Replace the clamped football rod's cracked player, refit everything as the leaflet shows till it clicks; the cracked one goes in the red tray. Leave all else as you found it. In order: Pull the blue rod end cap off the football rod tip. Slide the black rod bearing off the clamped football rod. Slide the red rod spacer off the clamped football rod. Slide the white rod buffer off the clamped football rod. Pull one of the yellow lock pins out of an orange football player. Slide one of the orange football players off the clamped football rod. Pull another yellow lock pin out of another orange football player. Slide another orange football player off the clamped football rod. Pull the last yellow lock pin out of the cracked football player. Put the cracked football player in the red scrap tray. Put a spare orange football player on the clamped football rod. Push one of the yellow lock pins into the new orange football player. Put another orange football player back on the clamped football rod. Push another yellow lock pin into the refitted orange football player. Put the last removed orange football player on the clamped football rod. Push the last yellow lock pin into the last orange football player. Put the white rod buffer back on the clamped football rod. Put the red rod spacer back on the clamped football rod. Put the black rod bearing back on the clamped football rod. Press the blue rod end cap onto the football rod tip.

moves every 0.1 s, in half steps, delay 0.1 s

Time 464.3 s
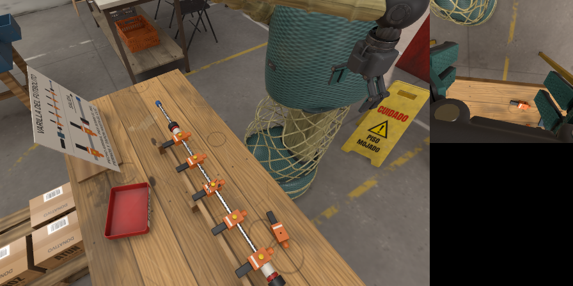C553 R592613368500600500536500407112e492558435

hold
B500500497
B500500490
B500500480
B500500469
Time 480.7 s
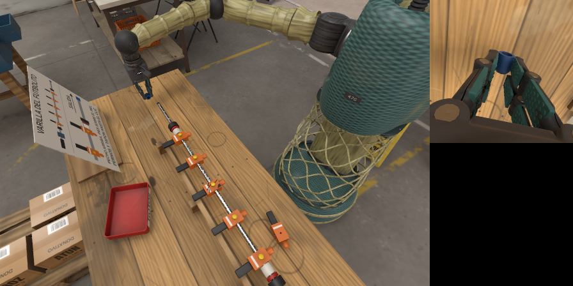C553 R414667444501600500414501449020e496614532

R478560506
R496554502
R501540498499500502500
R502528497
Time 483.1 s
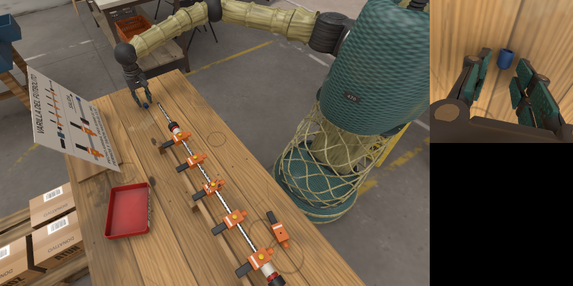C553 R409675446500600500414500449039e495616530

R505410496
R510408490500500500518
R522428474
R535452456
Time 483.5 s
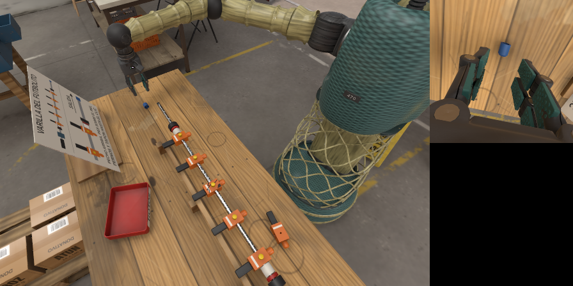C553 R411657444500600499414499449057e495612529

R552478437
R562492424
R568500419e490502480
R568500419e486504472
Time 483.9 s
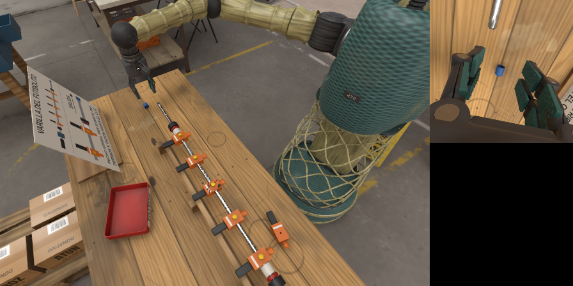C553 R423654428499600500414499449057e493610525

R567502420
R566500422
R565500424
R563502422
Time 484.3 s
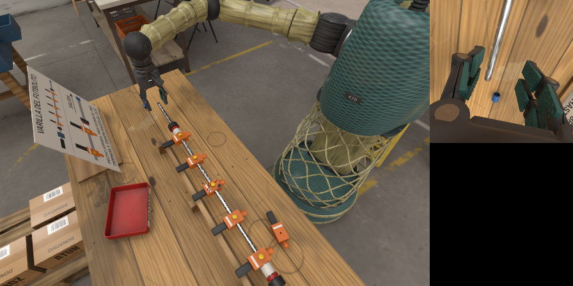C553 R438654411499600500414500449057e490609518

R562500424e482498454
R559498432e484502458
R543500450
R524502471
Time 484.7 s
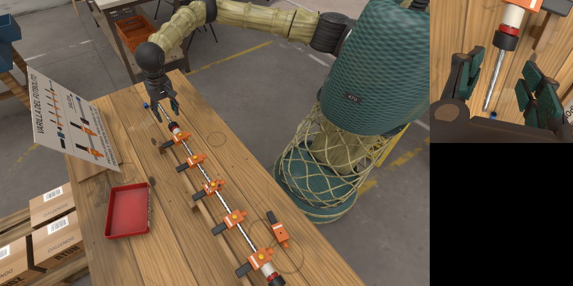C553 R449654396500600500414500449057e487609510

R512500487
hold
hold
hold
hold
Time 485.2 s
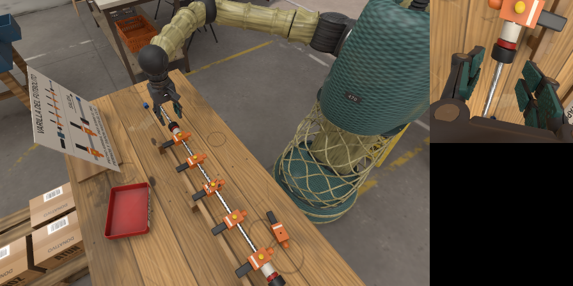C553 R451654395500600500414500449057e486608509

hold
R501510498
R501522498
R500534500
R502542501
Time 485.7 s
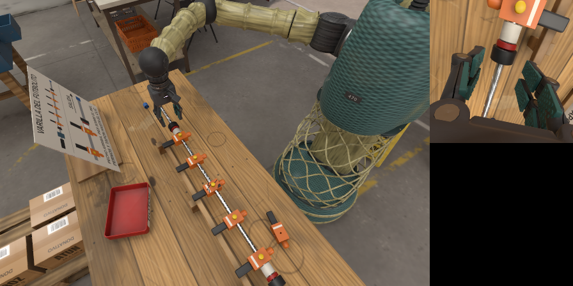C553 R451658394500600500414500449056e486610509

R503536500
R501526498
R501512498
hold
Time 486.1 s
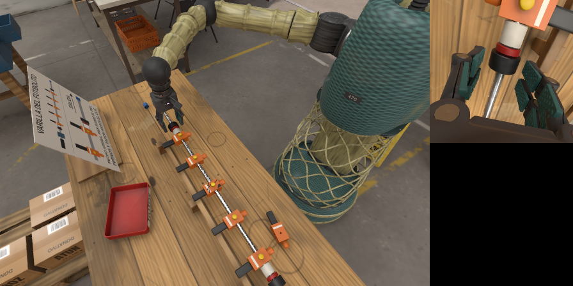C553 R451665395500600500414500449057e486611509

hold
R500500500500500500460
R500500500500500500460
R503500500500500500460
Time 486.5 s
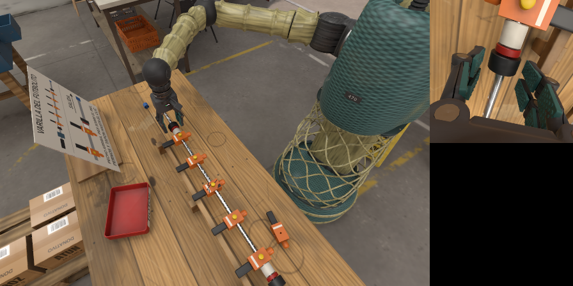C553 R451665395500600500414500449052e486611509

R503498500500500500460
R501498498500500500490
R501498498500500500490
R501498498500500500490
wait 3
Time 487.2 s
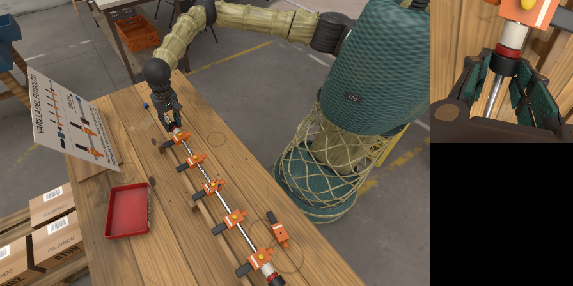C553 R451665395500600499414500449037e486611509

hold
R493498512
R484498528
R470498550
R459498569
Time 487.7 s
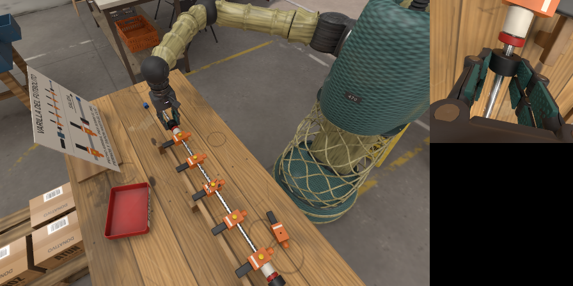C553 R447665401500600500414500449037e488611514

R453498580e520512550
R451498583
R451498583
R451498583
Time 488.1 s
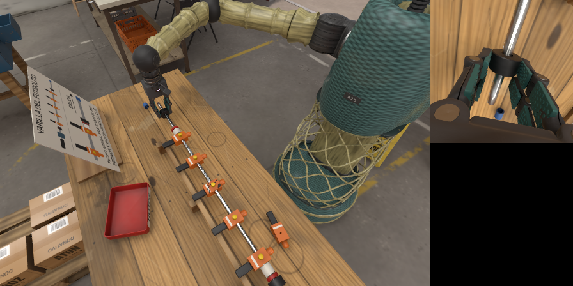C553 R438665417500600499414500449037e492613522

R451498583
R452498584
R463498582
R482500584
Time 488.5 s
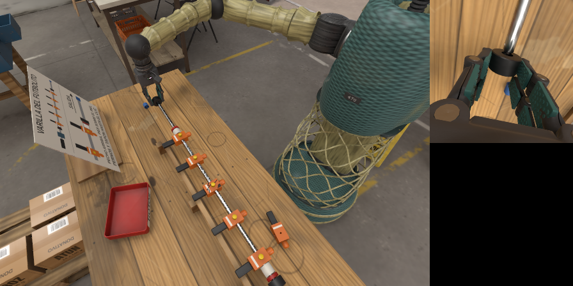C553 R426665437500600499414500449037e498614534

R511502588
R535502594
R548502596
R551506593
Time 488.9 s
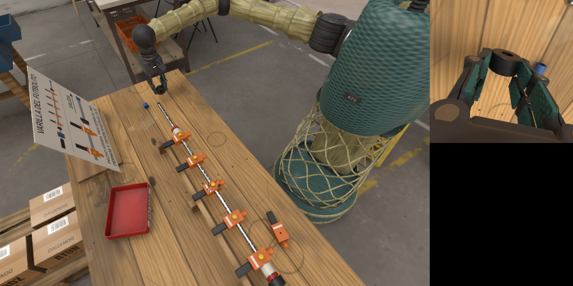C553 R430666455499600499414499449037e505616546

R541520573
R530532550
R518546523
R508552506
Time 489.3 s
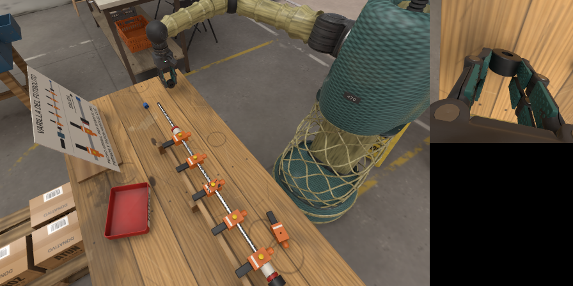C553 R438673470500600499414500449037e518620560

R502542497
R504526495
R505510496
R505500496500500500519
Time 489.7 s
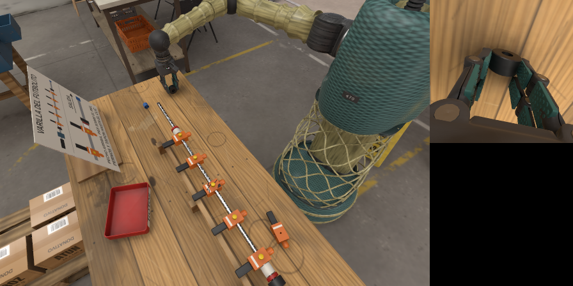C553 R438680470500600499414500449037e518620560

hold
hold
hold
hold
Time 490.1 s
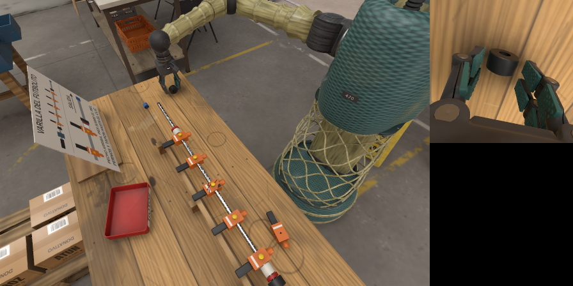C553 R438680470501600499414500449056e518620560

hold
hold
hold
hold
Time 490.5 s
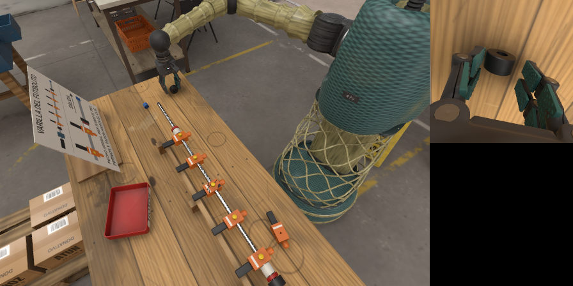C553 R439679470500600500414500448056e518620560

hold
hold
R499504502
R498504503
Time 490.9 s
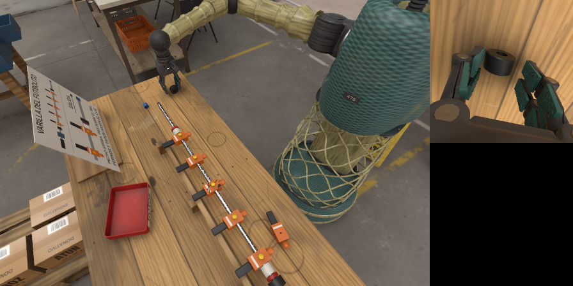C553 R439680470500600500414500449056e518620560

hold
hold
hold
R503488500
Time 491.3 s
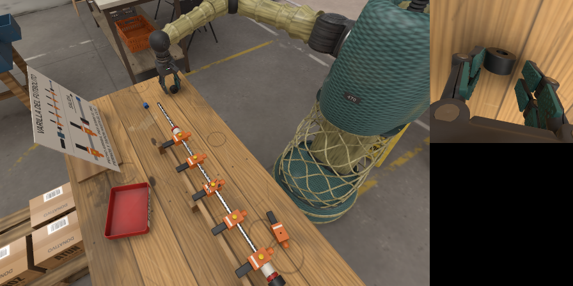C553 R438680470501600499414500449056e518620560

R503472500
R501444498
R502422497
R504410491
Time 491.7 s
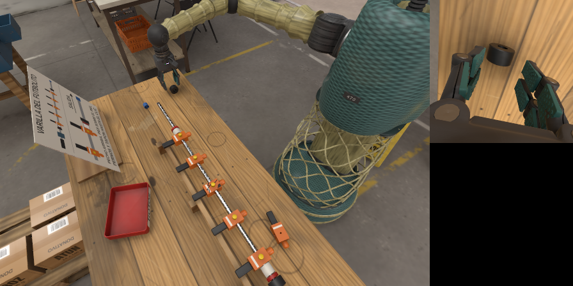C553 R438669471500600499414500449056e518620560

R506414482502500501492
R510434460
R516462435
R519482412
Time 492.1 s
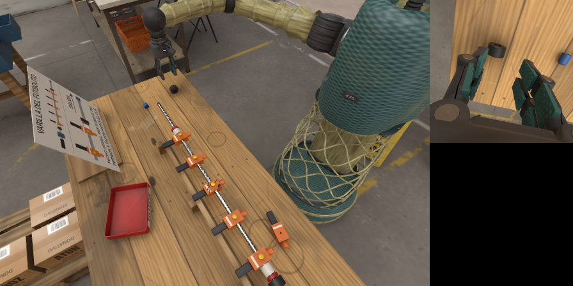C553 R439656463500600499414500449048e513617555

R521494398
R522498394e455490446
R522500394e456498442
R522504394e460494443
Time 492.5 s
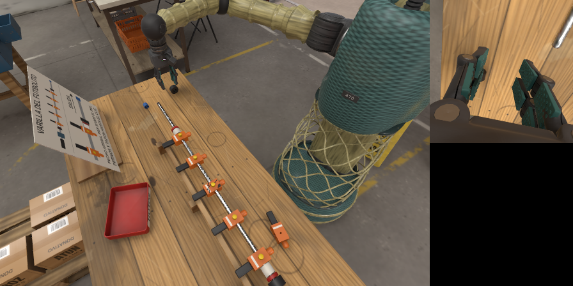C553 R444654441500600500414500449048e503614543

R519504397e462494441
R516500402e462494437
R515504404e463492432
R513504405
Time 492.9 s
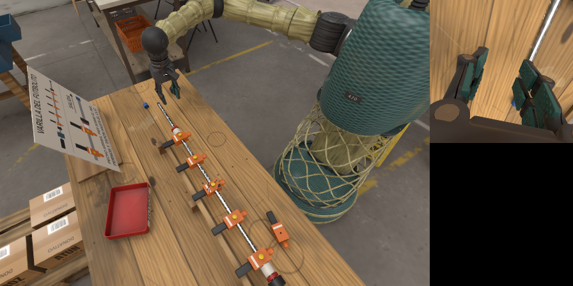C553 R448654420500600500414500449048e496612531

R516504405
R518498406
R520496413
R515498436
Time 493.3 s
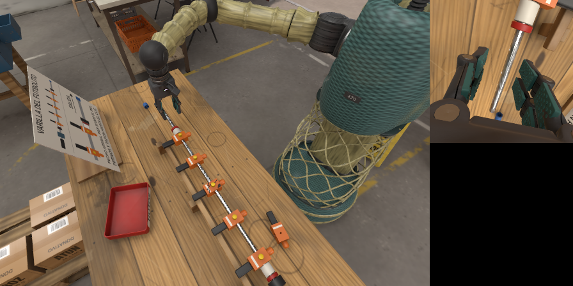C553 R451655398500600500414500449048e487609512

R509500462
R502502487
R501500496500500500500
hold
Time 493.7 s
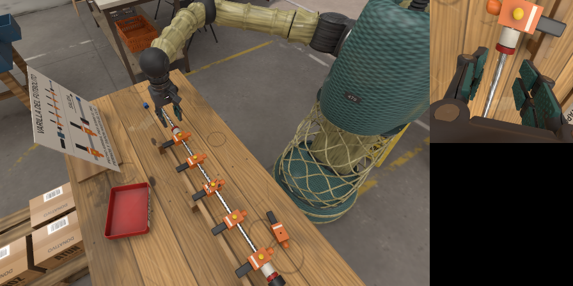C553 R452655393500600500414500449048e486608507

R503498500
hold
hold
R501498498
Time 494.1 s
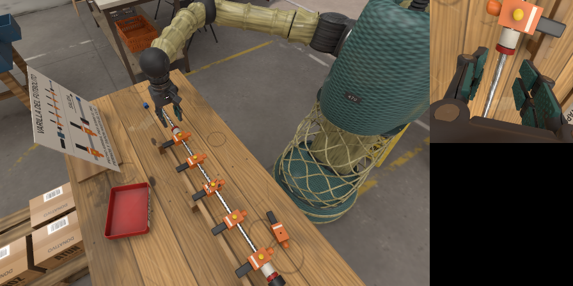C553 R452655393500600500414500449048e486608507

hold
R503496500
hold
hold
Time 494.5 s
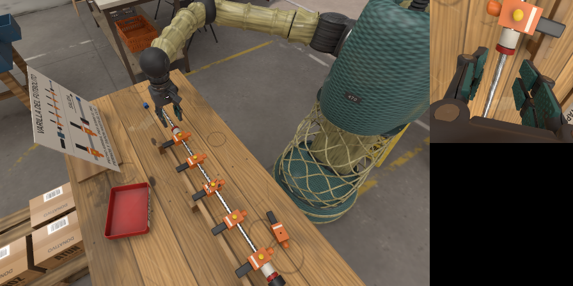C553 R452655393500600500414500449048e486608507

hold
R501508498
R501520498
R500534500
R500540500e499522502
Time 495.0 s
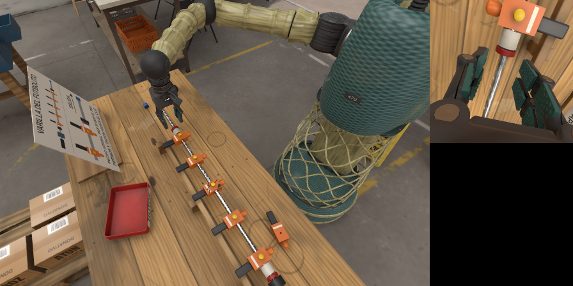C553 R452659393500600500414500449048e486609508

R501534498e498518499
R501524498
R501510498
hold
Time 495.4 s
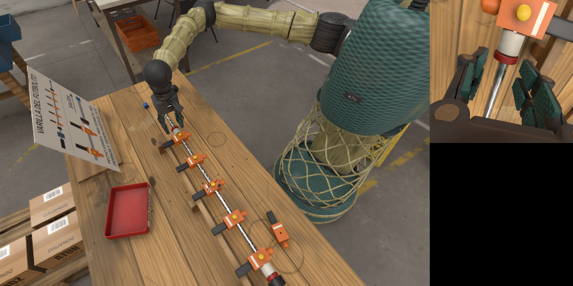C553 R452665393500600500414500449048e486612508

hold
R503500500500500500460
R503500500500500500460
R500498500500500500460
R500498500500500500470
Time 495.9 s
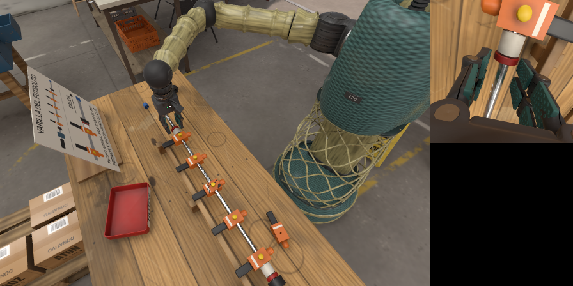C553 R452665393500600500414500449030e486612508

hold
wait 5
R502498497
hold
R501498498
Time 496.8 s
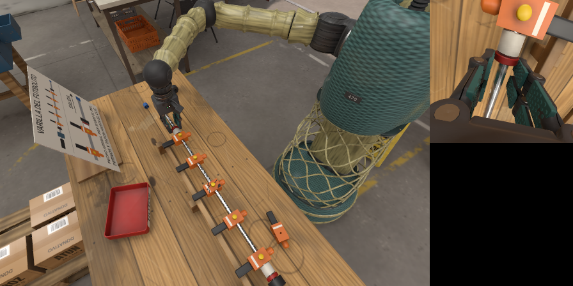C553 R452665392500600500414500449029e486612507

hold
hold
R494498511
R485498526
R471498548
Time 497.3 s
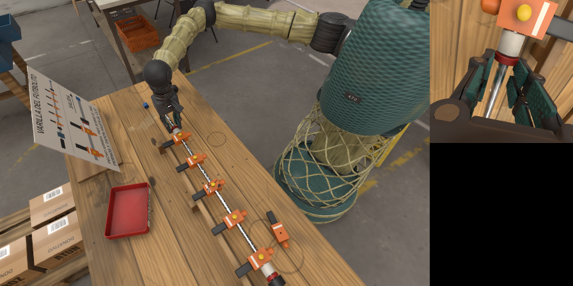C553 R452665393500600500414500449029e486612508

R460498567
R451498578
R452496581
R451496583e521508548
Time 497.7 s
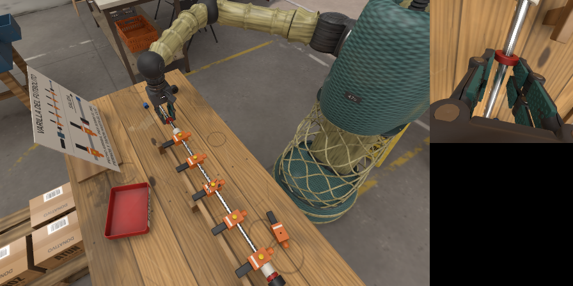C553 R442665409501600500414500448029e491612520

R448496583e521510546
R449496584e520510543
R448496583
R451496583
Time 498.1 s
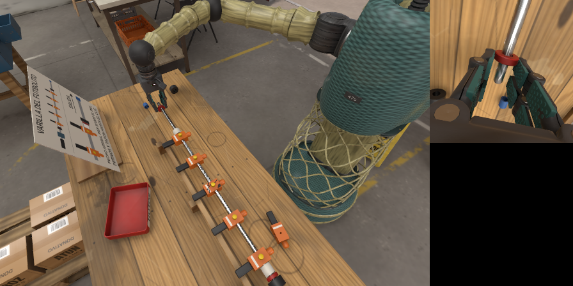C553 R431665428500600500414500448029e495614530

R454498585
R461500593
R469504599
R473506600
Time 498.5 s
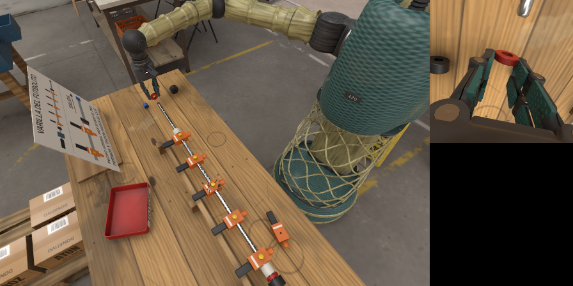C553 R421665448500600500414500449029e501615539

R477510595
R481524576
R488538549
R496550522
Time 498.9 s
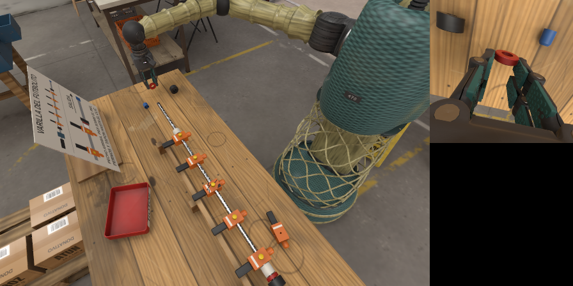C553 R416669467501600500414500449029e506616547

R500552503
R505540496
R508522493
R508508493
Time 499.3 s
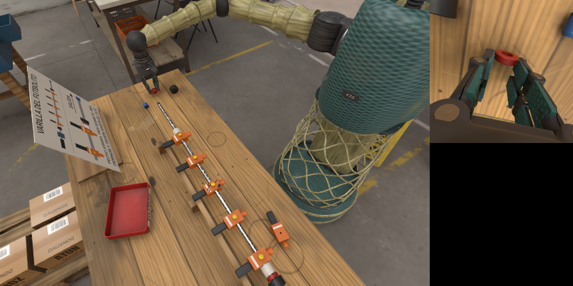C553 R415679469501600500414501449029e506617547

R506500492500500500519
hold
hold
hold
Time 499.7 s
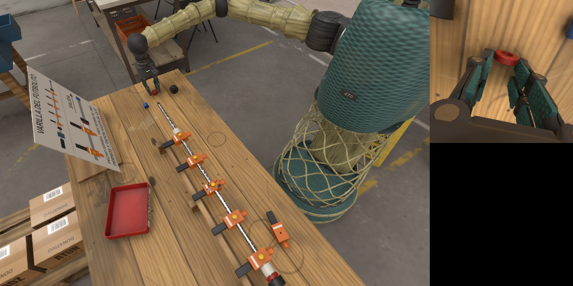C553 R416681468500600500414500449049e506617547

hold
R503500500
hold
hold
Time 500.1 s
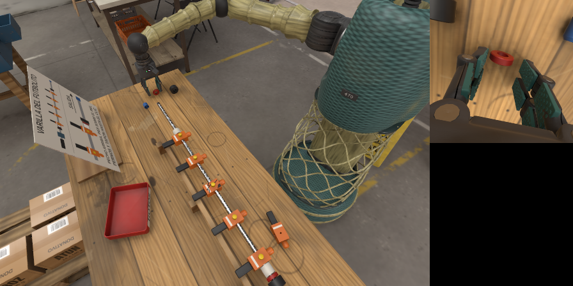C553 R416680468500600500414500449048e506617547

hold
hold
hold
R499504502
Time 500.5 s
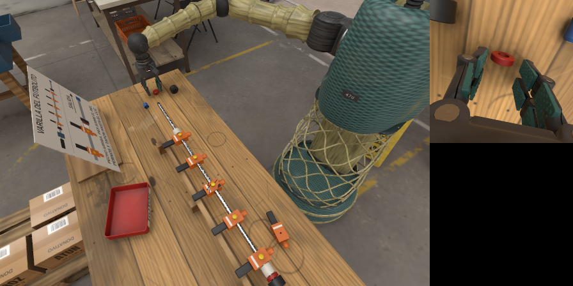C553 R416680468500600500414500449048e506617547

R498506503
R499506502
hold
hold
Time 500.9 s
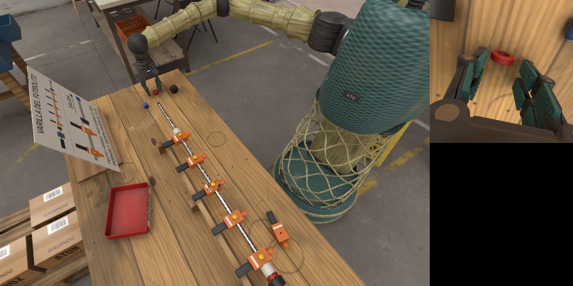C553 R416681468500600500414500449048e506617547

hold
R500488500
R501470498
R503442500
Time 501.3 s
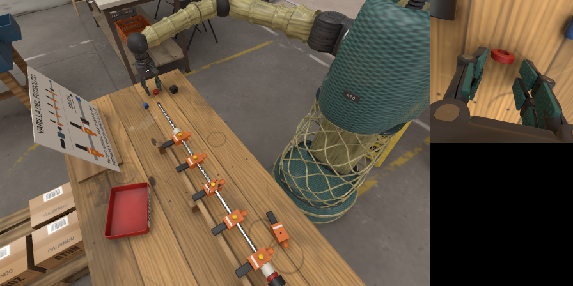C553 R415678469500600500414500449048e506617547

R504420498
R506408492e497496498
R510412483502500501496
R519436464
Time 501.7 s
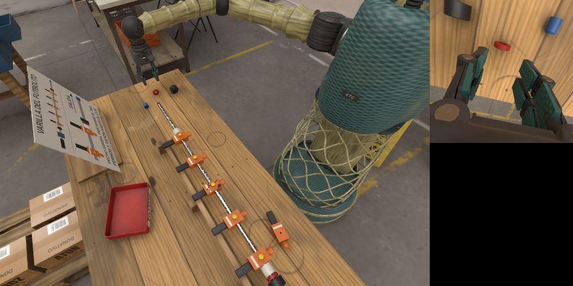C553 R416661468500600500414500449048e506615546

R530456440
R540480420
R548494409
R550500403
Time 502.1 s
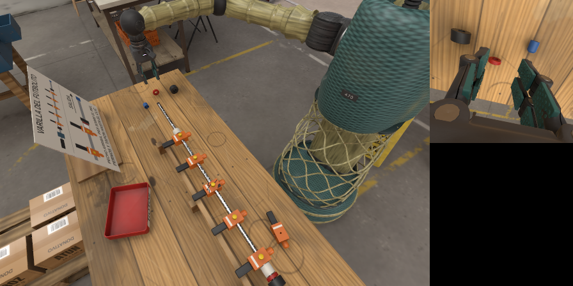C553 R424655452500600500414500449044e502613541

R550500403
R547502403e480502467
R547502408e478506463
R545504409
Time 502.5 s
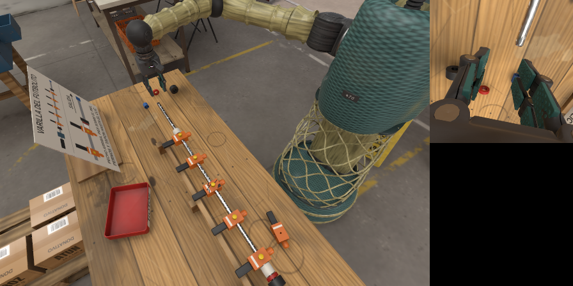C553 R434654431500600501414500449044e496612531

R543504410
R541506411
R542504414
R543502412
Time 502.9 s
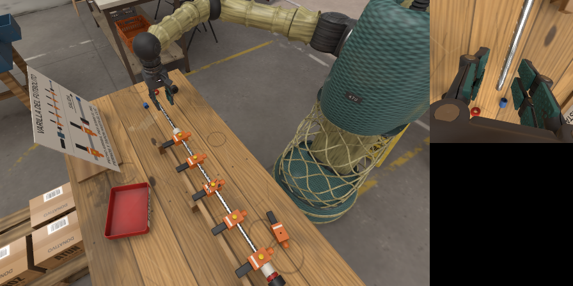C553 R444655411500600501414500449044e491610520

R547498408
R547498410e479498442
R543498420e480502440
R530500443
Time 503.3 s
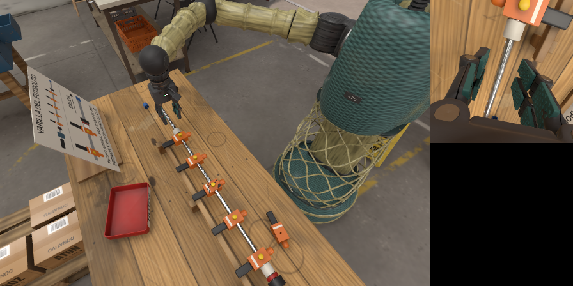C553 R454655391500600501414500449044e485609506

R515500466
R508500486
hold
hold
